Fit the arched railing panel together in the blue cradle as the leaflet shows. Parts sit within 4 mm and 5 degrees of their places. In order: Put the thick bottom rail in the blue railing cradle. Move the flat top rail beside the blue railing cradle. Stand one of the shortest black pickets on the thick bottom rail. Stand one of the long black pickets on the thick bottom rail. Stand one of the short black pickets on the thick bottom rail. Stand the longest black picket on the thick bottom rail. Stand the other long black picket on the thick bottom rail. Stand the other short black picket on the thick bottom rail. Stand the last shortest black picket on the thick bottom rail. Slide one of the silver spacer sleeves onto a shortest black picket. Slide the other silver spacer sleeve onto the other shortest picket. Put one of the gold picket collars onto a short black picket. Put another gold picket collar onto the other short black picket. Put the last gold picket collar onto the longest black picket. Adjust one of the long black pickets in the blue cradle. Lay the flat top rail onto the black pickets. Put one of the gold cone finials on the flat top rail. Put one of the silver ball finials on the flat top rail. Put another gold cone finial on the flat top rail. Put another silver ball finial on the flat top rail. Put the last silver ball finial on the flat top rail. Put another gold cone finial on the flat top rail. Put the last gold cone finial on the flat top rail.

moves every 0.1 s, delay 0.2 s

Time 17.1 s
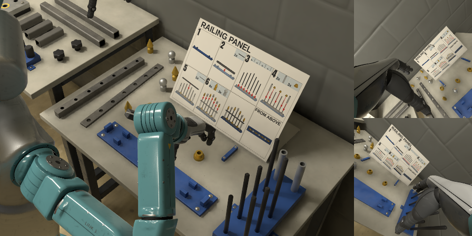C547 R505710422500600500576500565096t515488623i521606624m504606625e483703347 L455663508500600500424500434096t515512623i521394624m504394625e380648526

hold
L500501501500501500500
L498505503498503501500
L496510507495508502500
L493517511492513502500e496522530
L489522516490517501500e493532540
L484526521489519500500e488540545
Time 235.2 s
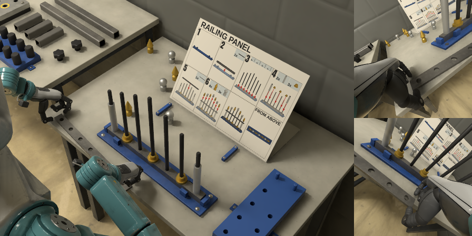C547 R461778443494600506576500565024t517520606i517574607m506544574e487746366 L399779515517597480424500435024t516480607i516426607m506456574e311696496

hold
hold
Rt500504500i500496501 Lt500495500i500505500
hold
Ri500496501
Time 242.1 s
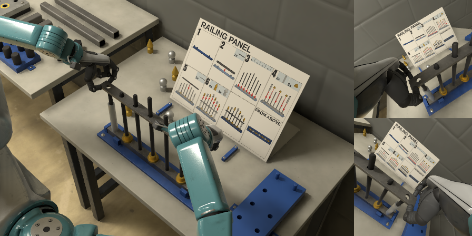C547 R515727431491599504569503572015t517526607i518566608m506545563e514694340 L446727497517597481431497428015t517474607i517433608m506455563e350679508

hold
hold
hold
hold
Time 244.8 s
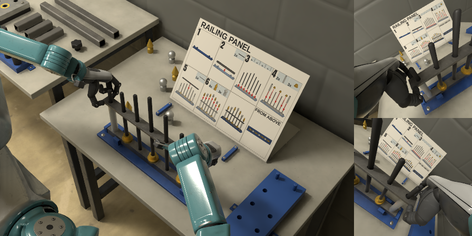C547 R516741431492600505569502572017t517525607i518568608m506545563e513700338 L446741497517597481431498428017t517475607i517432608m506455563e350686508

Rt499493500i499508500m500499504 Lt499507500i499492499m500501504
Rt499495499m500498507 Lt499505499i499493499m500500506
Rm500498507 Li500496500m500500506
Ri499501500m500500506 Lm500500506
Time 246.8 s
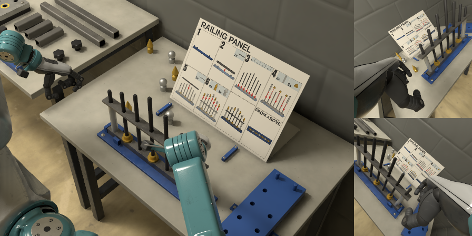C547 R504716417486599507548501587027t516518606i516576608m506544574e510691323 L414736498512597477413499451027t516482607i516424608m506457574e313688498

R496494498 L500500500
hold
hold
hold
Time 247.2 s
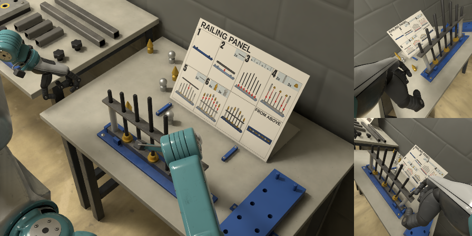C547 R501713416484598506544501590027t516518606i516576608m506544574e510689323 L413736498511597477413499451027t516482607i516424608m506457574e313688498

B501500500
B508500500
B522500500
B536501499
B548501499
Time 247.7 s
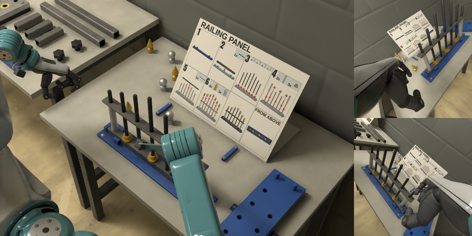C547 R502713417484598507544501590027t516518606i516576608m506544574e512689326 L414735500512597478413499451027t516482607i516424608m506457574e316688501

B555501499
B558501499
B555500499
B548500499
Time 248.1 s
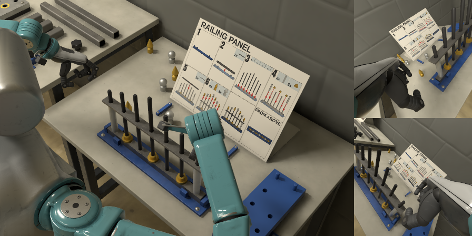C547 R517713433484598506544501590027t516518606i516576608m506544574e528689342 L429736516511597477413499452027t516482607i516424608m506457574e332688518

B538501500
B524501500
B510500500
hold
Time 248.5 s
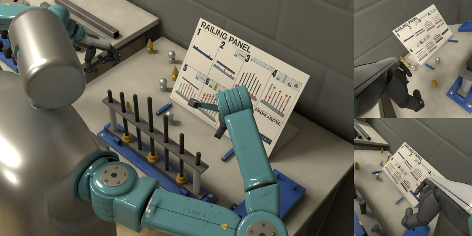C547 R531713448484598506544502590027t516518606i516576608m506544574e539689355 L443736531511597477412498452027t516482607i516424608m506457574e344688531

L499499498
hold
hold
hold
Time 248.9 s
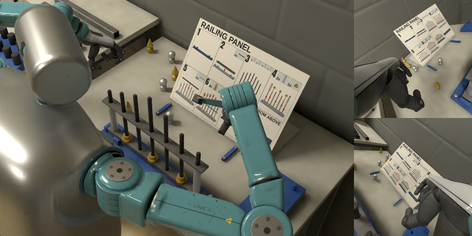C547 R531713448484598507544501590027t516518606i516576608m506544574e540689355 L444735531511597477412499452027t516482607i516424608m506457574e344688531

hold
Lt500500501i500499502m500500501
Lt501504508i500493510m499499512
Lt502514516i502482516m498490532
Lt499524515i504477513m499462546
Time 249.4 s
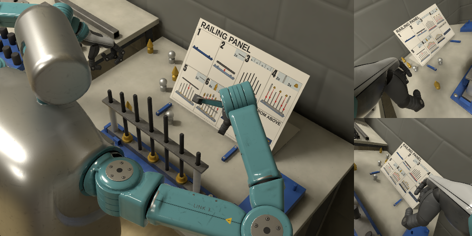C547 R531713448484598506544501590027t516518606i516576608m506544574e540689355 L444736531511597477412499452028t516483608i516423610m506457575e344688531

Lt498524507i507481505m501441536
Lt500516500m502457517
Lt499507499i503497499m502475501
Lm501489499
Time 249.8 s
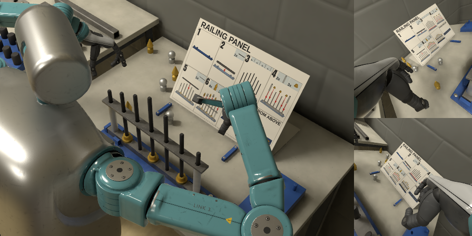C547 R531713449484598506544501590027t516518606i516576608m506544574e540689355 L444736531511597477412499452090t516508624i522396625m505411626e344688531

hold
hold
L509498503501502500500t500495501i501504500m500507500
L520495507501503501500t500489501i501510500m500512500
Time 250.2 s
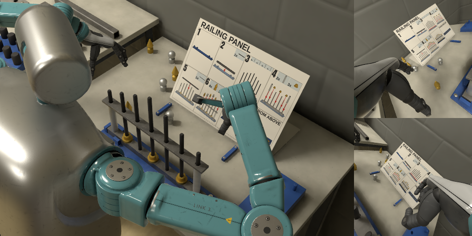C547 R531713449484598506544501590027t516518606i516576608m506544574e540689355 L444736531511597477412499452096t515512623i523397625m507394625e344688531

L532493511502505501500t500485501i500509500m500512500
L538491514503507501500t500487500i500506498m500512500
L536492513504509501500t500488500i500507499m500512500
L529494510504511501500t500487500i500510500m500512500
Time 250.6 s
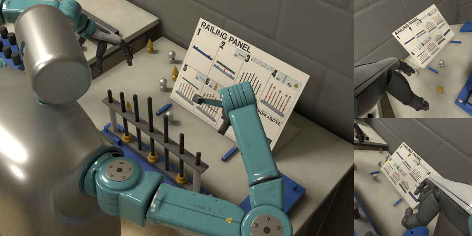C547 R531713449484598506544501590027t516518606i516576608m506544574e540689355 L453733534509597479410499457077t515499624i524408626m507407625e356686537

L521497507504514501500t500487500i500512500m500512500
L516499506505516501500t500489500i500512500m500512500
L510502504505517500500t500492500i500511500m500505500e515499503
L505504501505517500500t500498500i500505500m500504500e510500502
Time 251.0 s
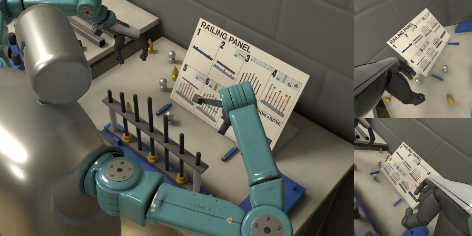C547 R531713448484598506544501590027t516518606i516576608m506544574e540689355 L465731538503598483404499474047t515484624i524420625m507422626e368685540

L501506498505517500500t500498500i500503500e505502501
L499508495504518500500t500497499i500502499m500504499e505505501
L496512490504516499500t500499500i500501500m500501500e500506500
L494516486504514499500t500497500i500502500m500502500
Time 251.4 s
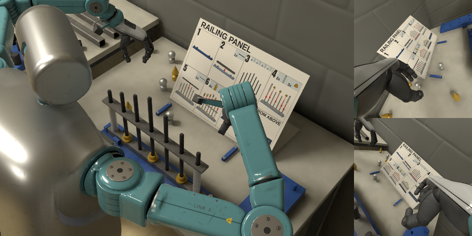C547 R531713449484598506544501590027t516518606i516576608m506544574e540689355 L466733539500599490400499498036t515479624i524428625m507428625e371685541

L490521479504511499500t500501500i500500501m500499500
L487527473504508500500
L485531469503506499500t500501500i500499500
L485533469503505499500
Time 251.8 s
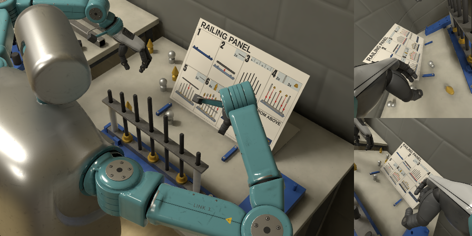C547 R531713448484598506544501590027t516518606i516576608m506544574e540689355 L463741532499600496402500517033t515477624i524429626m507429625e368689540

L489530476
L493523485501502500500
L497513494
L499505498
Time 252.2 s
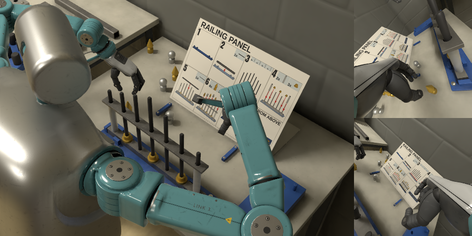C547 R531713448484598506544501590027t516518606i516576608m506544574e540689355 L458754521500600500403500523034t515478624i524429626m507428625e365693540

hold
hold
L500508500e502499501
L500517500
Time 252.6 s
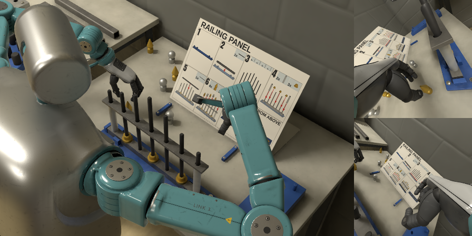C547 R531713448484598506544501590027t516518606i516576608m506544574e540689355 L457756520500600500403500524034t515478624i524429626m507428625e365694540

L500522500
L499524500500499500500
L500524500
L500524500
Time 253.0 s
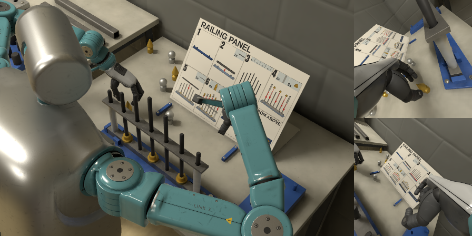C547 R531713449484598506544501590027t516518606i516576608m506544574e540689355 L457762520500600500403500524034t515478624i524429626m507428625e366695540

L500522500
L500519500
L500511500
hold
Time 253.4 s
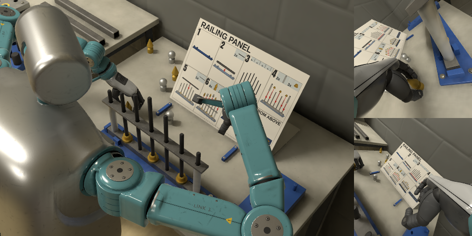C547 R531713449484598506544501590027t516518606i516576608m506544574e540689355 L457772520500600500403500523034t515478624i524429626m507428625e368700540

hold
hold
Lt500496500i500505500m500505500
hold
Lt500496500i500506500m500505500
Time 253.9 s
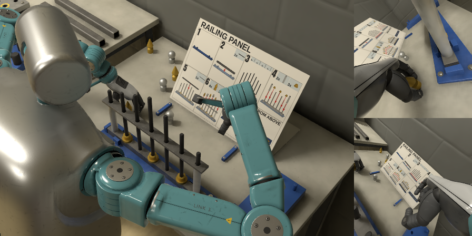C547 R531713449484598506544501590027t516518606i516576608m506544574e540689355 L457774520500600500403500523032t515477624i524430626m507429625e368701540

Lt500496500i500506500m500505500
Li500506500m500505500
Lt500497500i500506500m500505500
Lt500496500m500505500
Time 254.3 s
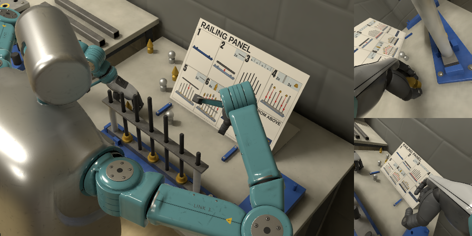C547 R531713448484598506544501590027t516518606i516576608m506544574e540689355 L457774520500600500403500523020t515472624i524437626m507436625e368701540

Lt500498499i500502499m500501499
Lt500493498i499503498m500502498
Lt501488497i499506498m499504498
L500496500t501487497i499506498m499505498
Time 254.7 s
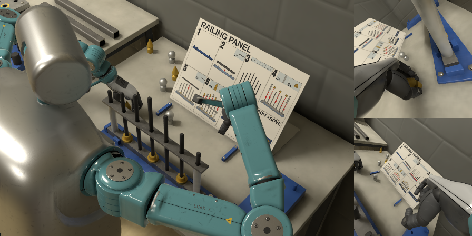C547 R531713449484598506544501590027t516518606i516576608m506544574e540689355 L457774520500600500403500523018t515471624i524439625m507438625e368701540

L500489500i499507498m499506498
L501479497t501488497
L503470492500501500500
L507465483500502500500m500506498e505485502
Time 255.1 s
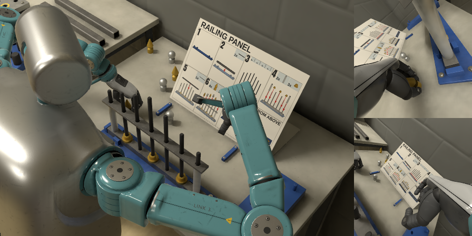C547 R531713449484598506544501590027t516518606i516576608m506544574e540689355 L457770520500600500403500523016t515470624i524440625m506438625e367699540

L511463473500504500500e514485503
L517462467500507500500e521484505
L522461467500509500500
L527460468500511500500
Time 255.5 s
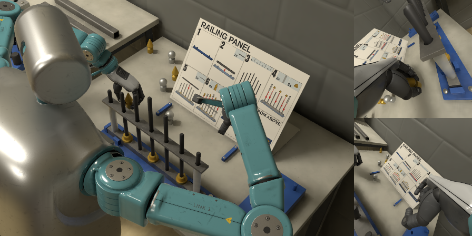C547 R531713448484598506544501590027t516518606i516576608m506544574e540689355 L461757512500600500404500527016t515470624i524440625m506439625e369695540

L529460469500513500500
L530460471500514500500
L530460472499514500500
L530460471499515500500e542480492
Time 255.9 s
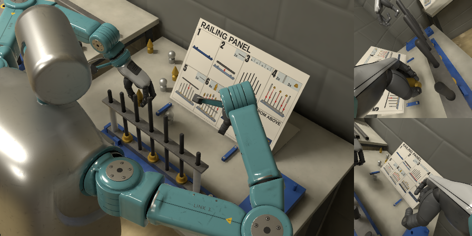C547 R531713449484598506544501590027t516518606i516576608m506544574e540689355 L473738497500600501411500545016t515470624i524440625m506439625e388686541

L530460469500515500500
L527461467500516500500
L524462464500516500500
L519464460500517500500
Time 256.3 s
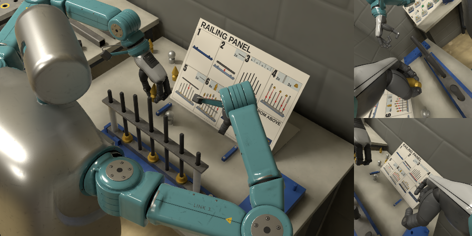C547 R531713449484598506544501590027t516518606i516576608m506544574e540689355 L484724486500600500421500561016t515470624i524440625m506439625e402680538

L513467456500517500500e535484479
L507472454500517499500e530485479
L502478455500516499500
L500487463499512500500
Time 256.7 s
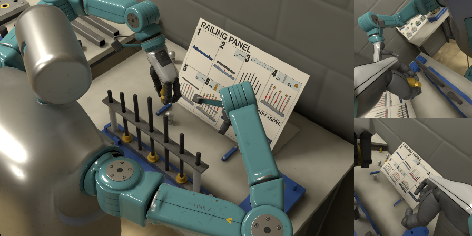C547 R531713448484598506544501590027t516518606i516576608m506544574e540689355 L491708466500600500441500581016t515470624i524440625m506439625e422672528

L500498476499508500500
L500503489
L499502496500501500500
hold
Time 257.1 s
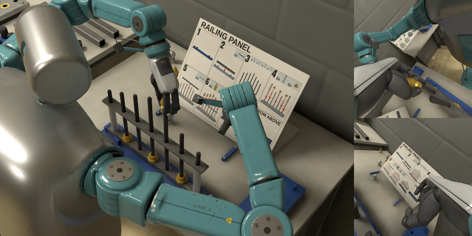C547 R531713448484598506544501590027t516518606i516576608m506544574e540689355 L491705455500600500452500588016t515470624i524440625m506439625e429671522

L500500500
hold
hold
hold
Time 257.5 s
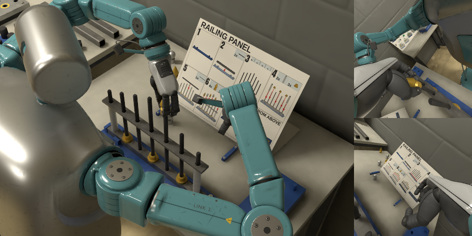C547 R531713448484598506544501590027t516518606i516576608m506544574e540689355 L491706454500600500452500588016t515470624i524440625m506439625e429671522

L500501499500500499500
L501504498
L501508498500500499500
L500509499
L500506500
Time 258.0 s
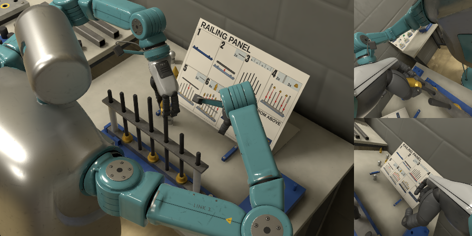C547 R531713449484598506544501590027t516518606i516576608m506544574e540689355 L491707454501600500452500588016t515470624i524440625m506439625e429672522

hold
L500500500
hold
hold
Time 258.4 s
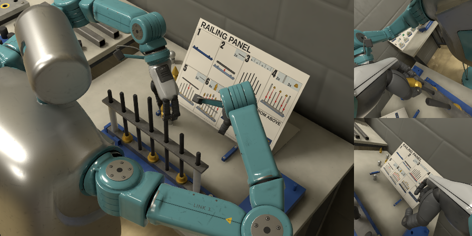C547 R531713448484598506544501590027t516518606i516576608m506544574e540689355 L491709454501600500452501588016t515470624i524440625m506439625e429673523

L500503500
L500507500
L500509500
L500508500
hold
L500501500
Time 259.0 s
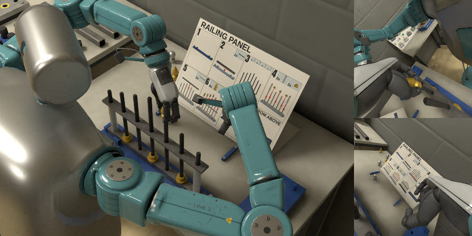C547 R531713449484598506544501590027t516518606i516576608m506544574e540689355 L491712454501600500452501588016t515470624i524440625m506439625e429675523

hold
L500501500
hold
Lt500494498i499503499m500503499
L500501500500498500500t501500500i500501500m500501500
Lt500501500i500499500m500499500
Lt500501500i500498500m500498500
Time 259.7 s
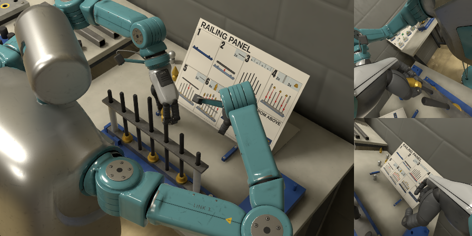C547 R531713448484598506544501590027t516518606i516576608m506544574e540689355 L491712454501600500452501588016t515471624i524440625m506438625e429675523

L500501500500499500500t500501500i500497500m500497500
Lt500502500i500497500m500497500
Lt500508500i500490500m500492500
Lt500506500
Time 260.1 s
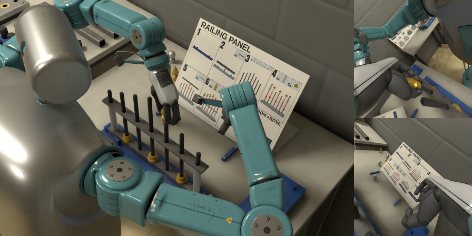C547 R531713449484598506544501590027t516518606i516576608m506544574e540689355 L491713454501600500450501587021t515473624i524437625m506435625e429675523

Lm500495500
Lm500498500
hold
hold
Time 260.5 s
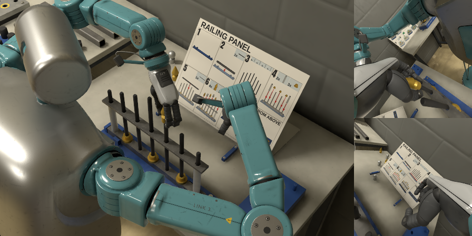C547 R531713448484598506544501590027t516518606i516576608m506544574e540689355 L491713454501600500450501587035t515478624i524428625m506428625e429675524

R505493495 L500490500t500501500i500499500m500499500e500493498
R511485489 L500480500e499487497
R518475482 L500472499e500484495
R524468477 L500470500e500485495
R527464475 L500468500e500484494
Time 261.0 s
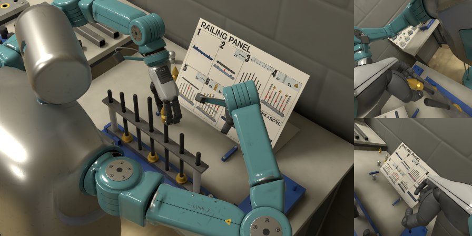C547 R534709445484598506544501590027t516518606i516576608m506544574e538688352 L491707454501600500450501587037t515479624i524427625m506427625e428670522

R526464475 L500470501
R521471480 L501479504500499500500
R515480486 L503492511500497500500
R508490493 L507506523500494500500
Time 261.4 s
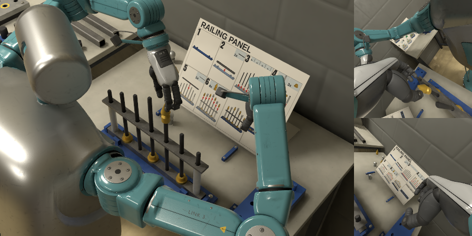C547 R545694435484598507544501590027t516518606i516576608m506544574e537685349 L491695454502600500450501587037t515479624i524427625m506427625e428665520

L510517534500491501500
L511526540500489501500
L510533542500488500500e483516517
L506539541500488500500e481516517
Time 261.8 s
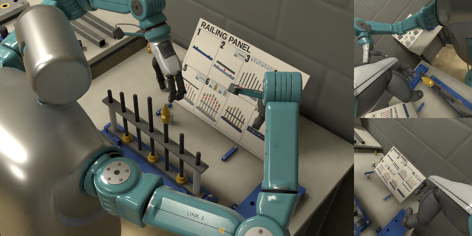C547 R548691432484598507544501590027t516518606i516576608m506544574e537685349 L495698465501600500442500581037t515479624i524427625m506427625e425669525

L502542539500489500500
L499544536500489500500
L497545534500489500500
L496546532500490500500
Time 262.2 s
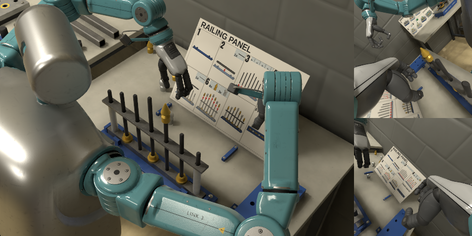C547 R548691432484598507544501590027t516518606i516576608m506544574e537685349 L497715481500600500429501570037t515479624i524427625m506427625e417678532

L495546532500490500500
L495546533501489500500e483519508
L494546533501489500500e483517507
L494546532500489500500e483519506
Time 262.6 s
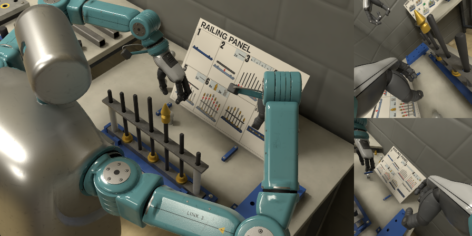C547 R548691432484598507544501590027t516518606i516576608m506544574e537685349 L496732494500600499420501560037t515479624i524427625m506427625e411686536

L494544529500490500500e486520504
L496537521500493500500
L497528512500496500500
L499516505
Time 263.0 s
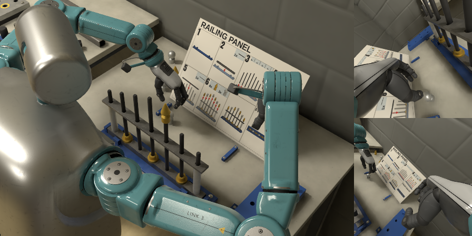C547 R548691433484598506544501590027t516518606i516576608m506544574e537685349 L493751507500600500412500547037t515479624i524427625m506427625e404694538

L500506502501499500500
L500500500
hold
hold
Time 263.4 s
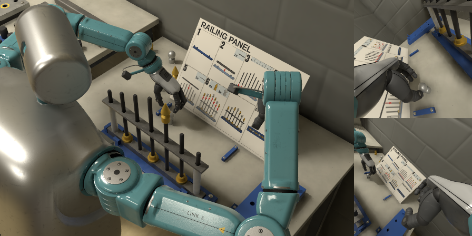C547 R548691432484598506544501590027t516518606i516576608m506544574e537685349 L492759510500600500410500543037t515479624i524427625m506427625e403698538

hold
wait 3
L500507500
L500515500
L500520500
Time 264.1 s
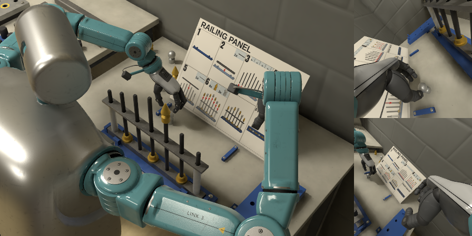C547 R548691432484598506544501590027t516518606i516576608m506544574e537685349 L492759510500600500410500543037t515479624i524427625m506427625e403698538

L501521500
L500521500
L500521500
L500519501e502507498
